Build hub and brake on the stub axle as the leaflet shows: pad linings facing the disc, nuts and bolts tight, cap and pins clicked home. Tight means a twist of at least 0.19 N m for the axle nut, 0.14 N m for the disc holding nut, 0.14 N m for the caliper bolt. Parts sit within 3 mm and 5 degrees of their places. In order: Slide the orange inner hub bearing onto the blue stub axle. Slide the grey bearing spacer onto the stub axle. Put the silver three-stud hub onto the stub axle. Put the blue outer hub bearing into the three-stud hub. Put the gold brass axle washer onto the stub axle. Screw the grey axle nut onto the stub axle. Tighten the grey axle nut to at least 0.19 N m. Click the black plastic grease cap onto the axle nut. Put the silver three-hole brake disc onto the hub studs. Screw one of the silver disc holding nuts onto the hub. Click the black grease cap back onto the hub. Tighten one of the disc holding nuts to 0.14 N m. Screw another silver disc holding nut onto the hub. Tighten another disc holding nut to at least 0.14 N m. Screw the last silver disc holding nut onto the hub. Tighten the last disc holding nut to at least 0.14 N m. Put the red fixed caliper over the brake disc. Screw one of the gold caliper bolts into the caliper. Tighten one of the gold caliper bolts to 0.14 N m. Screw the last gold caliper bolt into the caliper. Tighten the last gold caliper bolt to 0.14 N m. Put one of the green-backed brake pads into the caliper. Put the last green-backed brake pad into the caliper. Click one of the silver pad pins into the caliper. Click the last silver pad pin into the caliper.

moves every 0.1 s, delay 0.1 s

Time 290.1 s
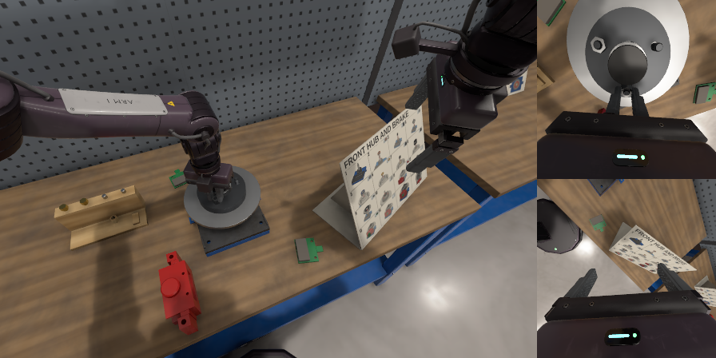C551 R559570328500596529520472594110e612509257 L463648352500600500593500462018e419540304 E500550

L500499499500551500500e497506500
L500499499500532499500
L500499499500511499500
hold
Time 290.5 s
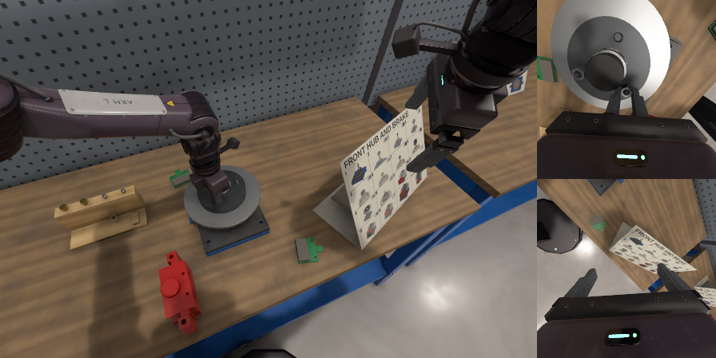C551 R558570328500596529520472594110e612509257 L463648352500600500564500423018e418541304 E500550

hold
L499499499500500500510
L499499499500500500509
hold
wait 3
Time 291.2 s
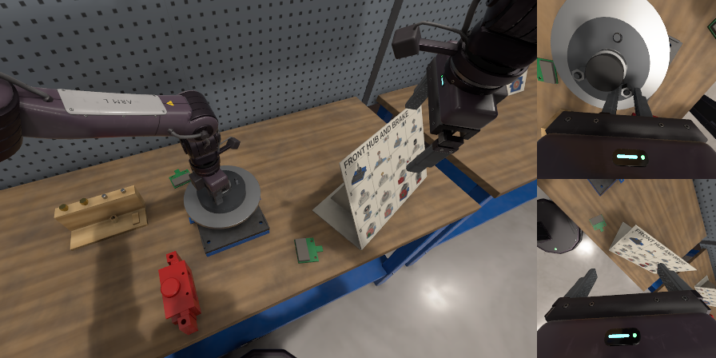C551 R558570328500596529520472594110e612509257 L463648352500600500563500423027e418541304 E500550

L500498498500487500500
L500495498500465500500
L499495498500451500500
L499497499500446500500
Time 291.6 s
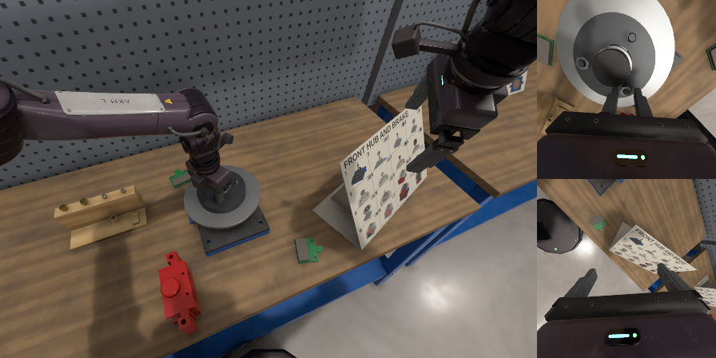C551 R558570328500596529520472594110e612509257 L463646352500600500591500458027e416544304 E500550

L499499499500445500500
L500500499500445500500
L499500498500445500500
L499499496500446500500e500505499
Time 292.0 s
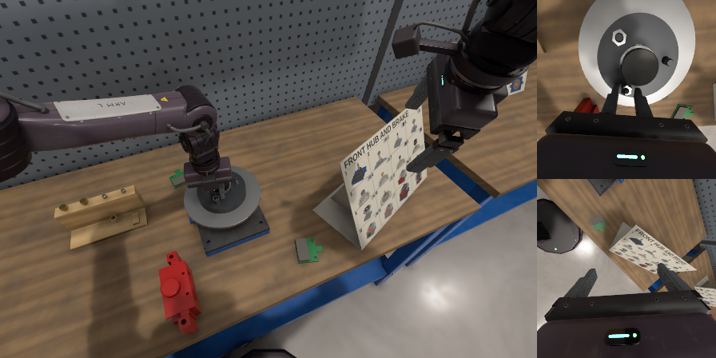C551 R558570328500596529520472594110e612509257 L463646352500600500592500540027e413550303 E500550

L499499495500446500500e501500500
L500499496500445500500e501497501
L500500497500445500500e502501501
L499500498500446500500e502500501
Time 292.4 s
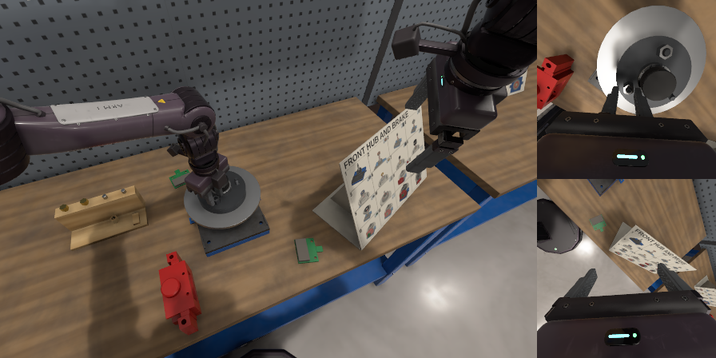C551 R558570328500596529520471594110e612509257 L463646351500600500532500595027e413550303 E500550

L499500499500446500500
L500498500500445500500e503502501
L499500500500445500500e503500502
L500498502500445500500e506499502
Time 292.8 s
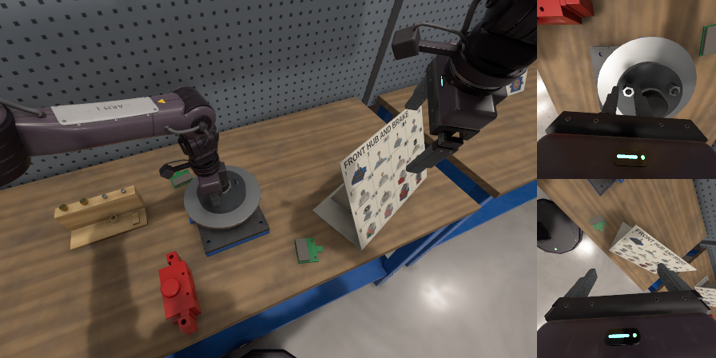C551 R558570328500596529520472594110e612509257 L463646351500600500451500587027e413550303 E500550

L500499502500445500500e504501503
L500500500500446500500e504501502
Re499499503 L500501499500445499500e503502501
L499504499500445499500
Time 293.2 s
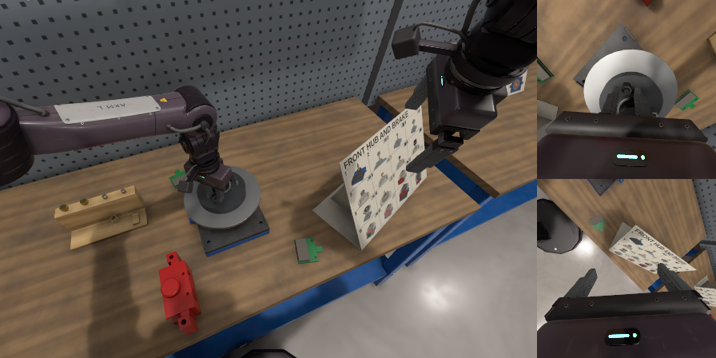C551 R558570328500596529520472594110e612509257 L463647352500600500402500522027e413551303 E500550

L499503499500458500500
L499502498500480500500
hold
hold
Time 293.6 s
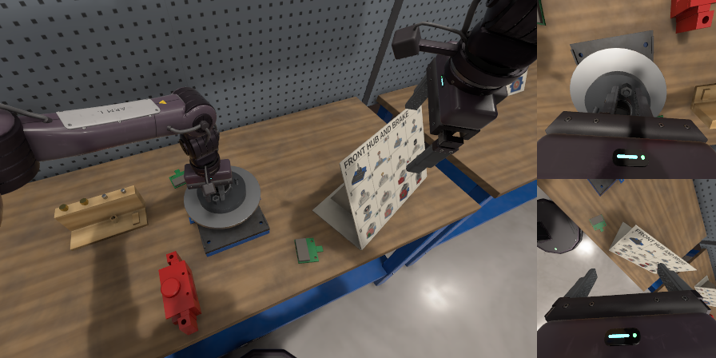C551 R558570328500596529520472594110e612509257 L463648352500600500401500483027e413554303 E500550

hold
L500499499
L500499499500500500473
L500499499
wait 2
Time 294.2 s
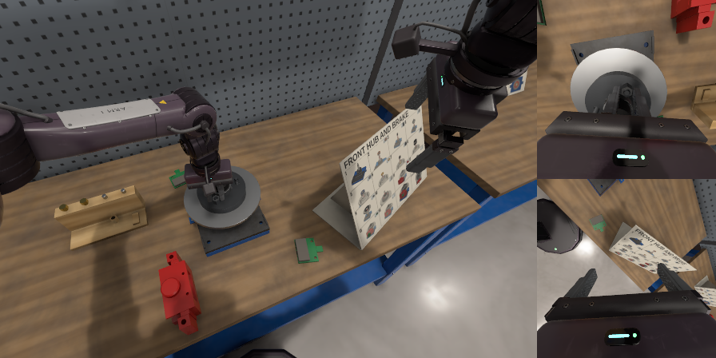C551 R558570328500596529520472594110e612509257 L463648352500600500401500483019e413554303 E500550

hold
hold
L500499499500504500500
L500499499500523500500
L500499499500542500500e504490503
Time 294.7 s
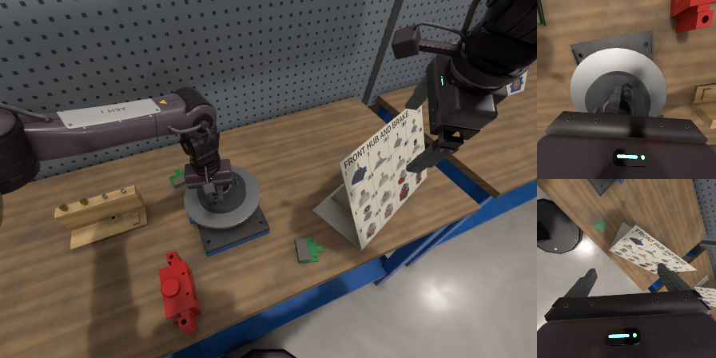C551 R558570328500596529520472594110e612509257 L463648352500600500400500491018e413553303 E500550

L500499499500551500500
L500499499500553500500
L500499499500553500500e506489502
L500499499500552500500
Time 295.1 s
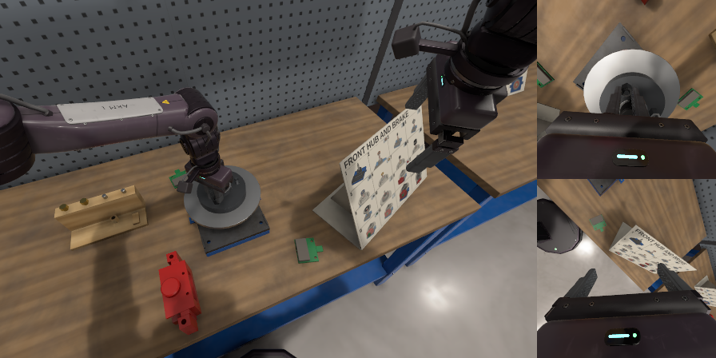C551 R558570328500596529520472594110e612509257 L463648352500600500422500563018e415548304 E500550

L500499499500552500500e508487502
L500499499501553500500
L500499499501553500500
L500499499500553500500
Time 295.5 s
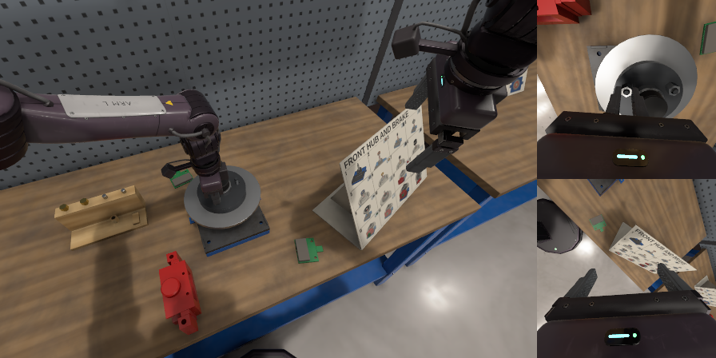C551 R558570328500596529520472594110e612509258 L463648352500600500491500600018e417543304 E500550

L500499499500553500500e506494501
L500499499500553500500e503501501
L500499499500553500500
L500499499500549500500e502501501
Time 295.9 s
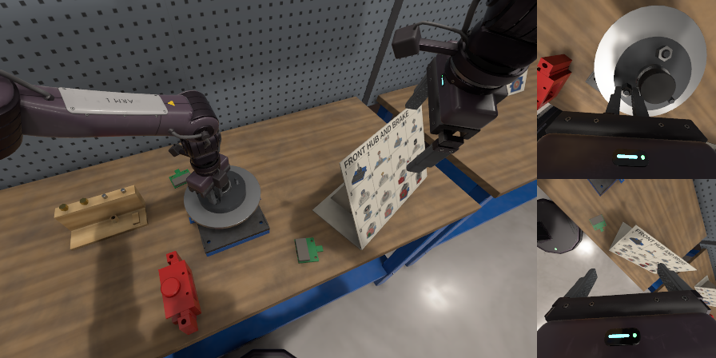C551 R558569328500596529520472594110e612509257 L463647352500600500566500575018e419540304 E500550

L500499499501530500500
L500499499501510500500
hold
L500499500500500499500
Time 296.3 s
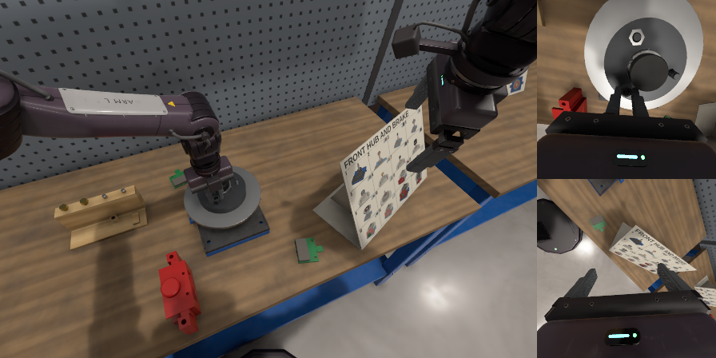C551 R558570328500596529520472594110e612509257 L463648352500600500589500546018e419541304 E500550

hold
hold
L500499499500500500510
L500499499500500500507
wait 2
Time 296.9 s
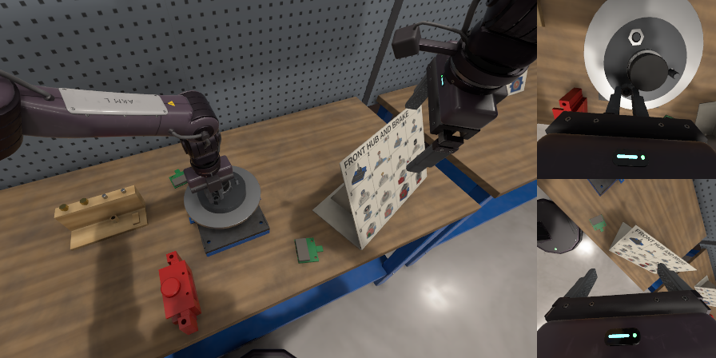C551 R558570328500596529520472594110e612509257 L463648352500600500589500545018e419541304 E500550

hold
hold
L499500499
L499503499
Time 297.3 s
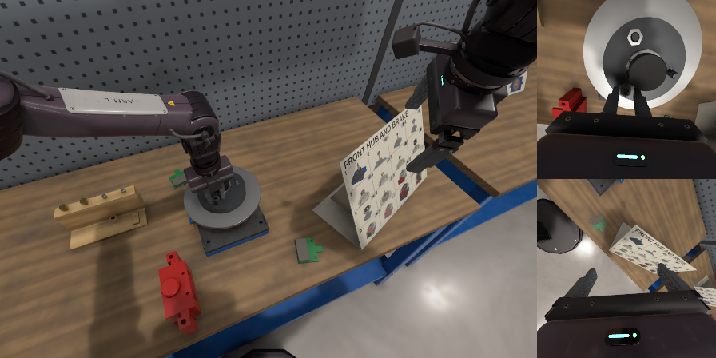C551 R558570328500596529520472594110e612509257 L463648352500600500589500545025e418541304 E500550

L499505499
hold
hold
hold
